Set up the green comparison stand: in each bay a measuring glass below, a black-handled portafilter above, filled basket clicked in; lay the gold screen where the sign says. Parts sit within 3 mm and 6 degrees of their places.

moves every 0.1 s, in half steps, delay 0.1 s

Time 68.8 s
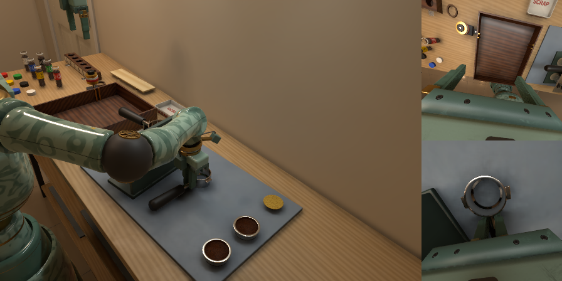C535 R489669433500600500570500428013e463594370 L386593546500600500564500423110e315549553

R500450500
R500432500
R498432501
R498442501
R500462500
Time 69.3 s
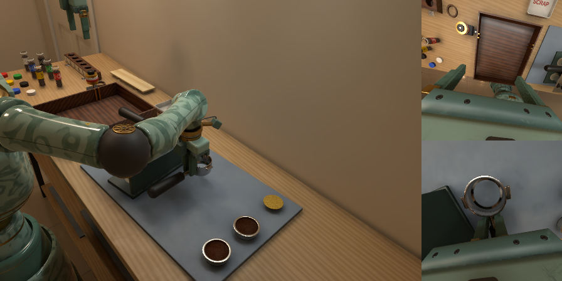C535 R489655433500600500570500428013e463589368 L386593546500600500564500423110e315549553

R500478500
hold
hold
hold
R497478499
R497456499
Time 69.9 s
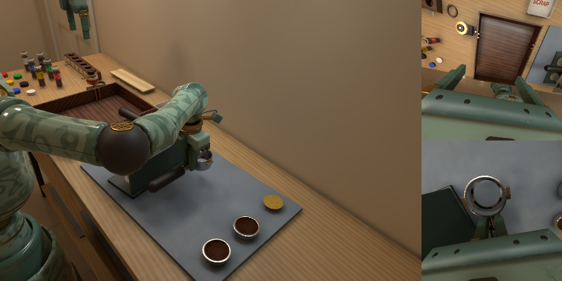C535 R489652434500600500570500428013e462587368 L386593546500600500564500423110e315549553

R494426502500504500500
R489402504498508501500
R481390507498512501500
R475390509500518500500
R467400509500524500500
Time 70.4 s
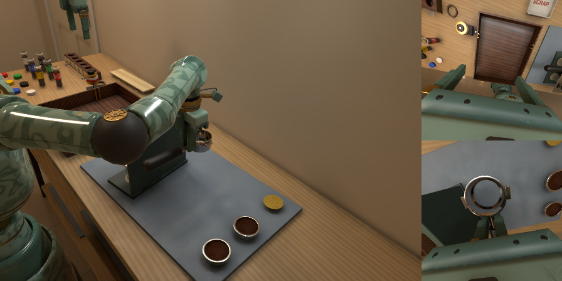C535 R487633434500600500566500425013e462580368 L386593546500600500564500423110e315549553

R462416511500528500500
R457436515500532500500
R453456517500534500500
R450472515500536500500e499484509
R448484516500538500500
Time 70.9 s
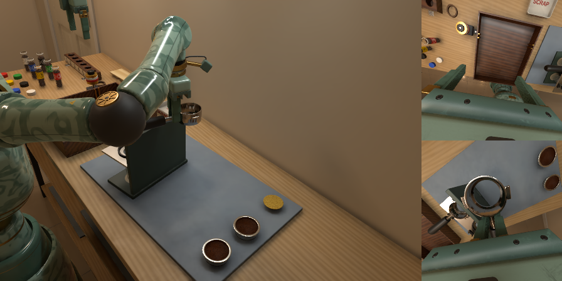C535 R477614438500600500543500410013e461573370 L386593546500600500564500423110e315549553

R446490517501538502500
R448494516501536502500
R448496516501538502500
R448496516501538502500
R448496516501538502500
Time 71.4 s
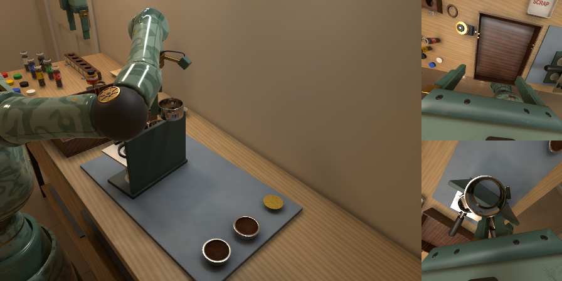C535 R464612442500600500509500400013e462573373 L386593546500600500564500423110e315549553

R448496516501536502500
R448496516501536502500
R448498516501538502500
R446498517501538502500
R446502517501538502500
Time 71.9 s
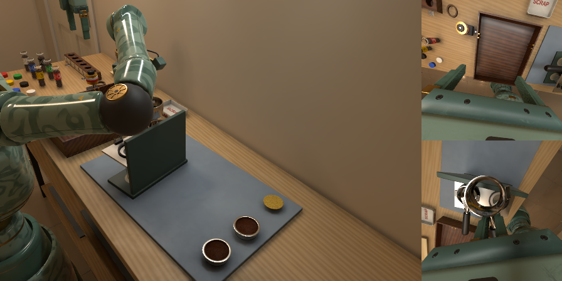C535 R450611446500600500474500403013e464574378 L386593546500600500564500423110e315549553

R448510516501536502500
R452522515501534502500
R458542513501530502500
R467560507500526500500
R483572500500518500500
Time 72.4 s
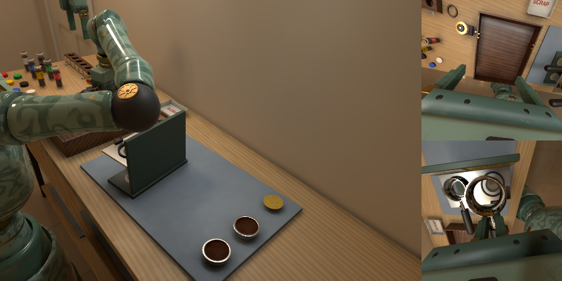C535 R438617451500600500445500417013e466578387 L386593546500600500564500423110e315549553

R498572494501510502500
R507556489501506502500
R511534488
R507514491
R503504497
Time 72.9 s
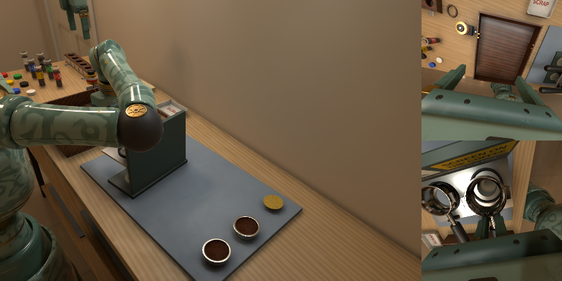C535 R437634449500600500436500423013e466588385 L386593546500600500564500423110e315549553

hold
hold
hold
R501502496
R502510495
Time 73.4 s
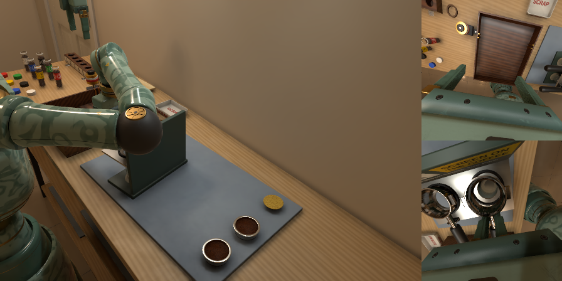C535 R438635449500600500437500423013e466589384 L386593546500600500564500423110e315549553

R502516493500498500500
R502520493499498498500
R502520495
R501518497
R499510498e499500498
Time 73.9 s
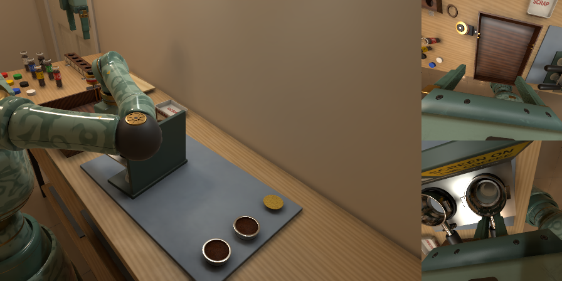C535 R439640448501600499437500422013e466591383 L386593546500600500564500423110e315549553

R498504501e500496500
hold
hold
hold
R497504499500500500517
hold
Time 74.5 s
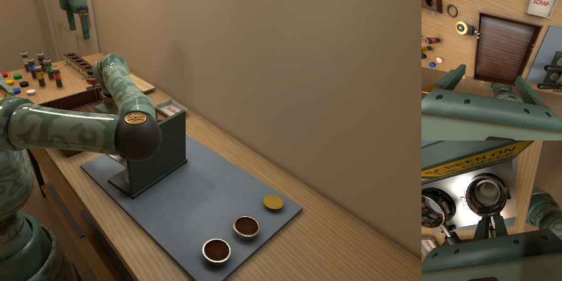C535 R439641448501600500437500422013e466591382 L386593546500600500564500423110e315549553

hold
hold
R500486500
R498462501
R500440500500500500540
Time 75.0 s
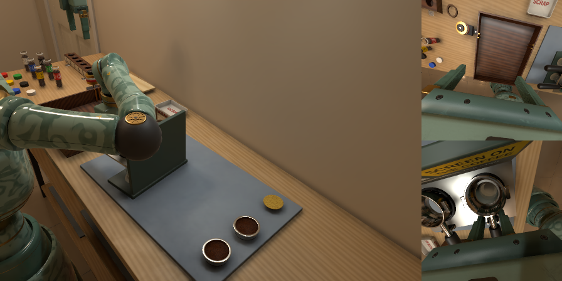C535 R439640448501600500437500422030e466591382 L386593546500600500564500423110e315549553

R504428499497500499540
R523426488497502497540
R551432469496504495521
R573440453494506494500
R583452447493506492500
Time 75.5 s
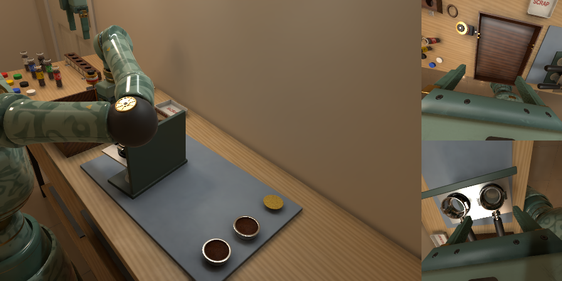C535 R446622444503600498436500423090e465581379 L386593546500600500564500423110e315549553

R586468449492508490500
R587486446490510491500
R590506443490512491500
R590526443492514490500
R588540444492516490500
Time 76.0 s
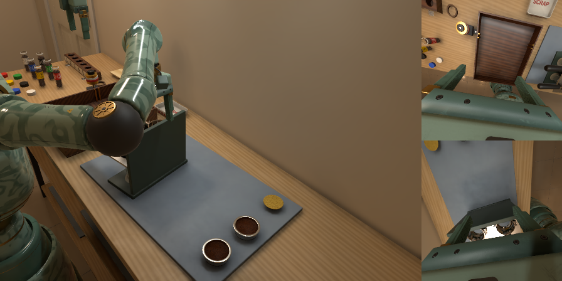C535 R469618430509599491429500429090e461576366 L386593546500600500564500423110e315549553

R587548446491516493500
R585550447491518493500
R583552447491520493500
R583552446491522493500
R583554446491524493500
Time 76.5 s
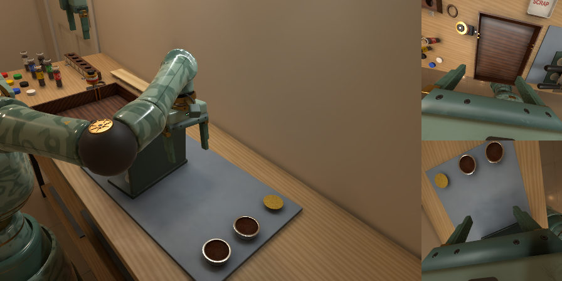C535 R491630416512598482418499442090e459581360 L386593546500600500564500423110e315549553

R583554446491524493500
R583554446489526493500
R581554446489528493500
R581554446489530493500
R577554448490530495500e517514543
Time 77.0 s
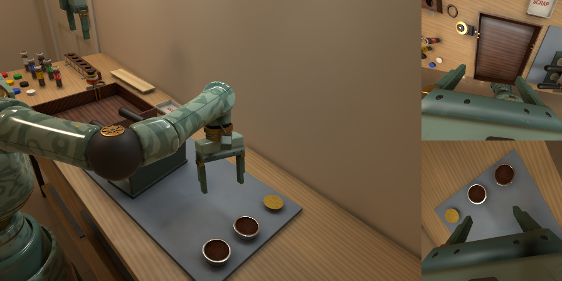C535 R513644402510595471407499464090e461586363 L386593546500600500564500423110e315549553

R574556451490530495500
R557550463492524496500
R532546476495514498500
R513534489
R505518496
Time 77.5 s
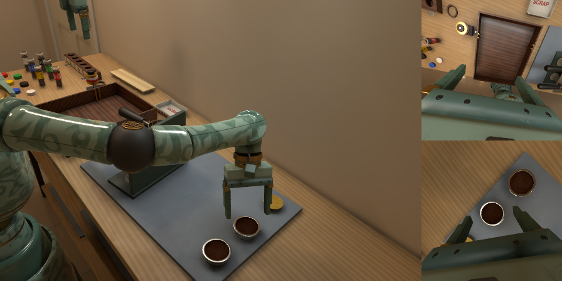C535 R527656392505593463401499483090e465591374 L386593546500600500564500423110e315550553

R502508499499500498500
hold
hold
hold
R497506499
R497516499
